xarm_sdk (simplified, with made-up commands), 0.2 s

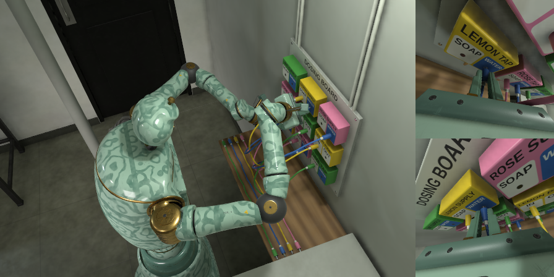R 629 -3 468, 78 34 -52, 3 -86 -51, 14. L 623 143 228, 80 -27 -53, 3 -87 50, 14. Camera 156 -826 1423, 9 65 -76, 96 -27 -11
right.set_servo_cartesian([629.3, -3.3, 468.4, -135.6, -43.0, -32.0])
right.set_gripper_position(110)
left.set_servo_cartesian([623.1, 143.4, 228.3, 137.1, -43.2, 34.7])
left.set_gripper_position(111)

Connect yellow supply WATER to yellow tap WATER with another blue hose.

right.set_servo_cartesian([642.8, -2.3, 467.1, -135.2, -43.1, -32.3])
right.set_gripper_position(3)
left.set_servo_cartesian([637.0, 143.5, 227.0, 137.0, -43.2, 34.8])
left.set_gripper_position(2)
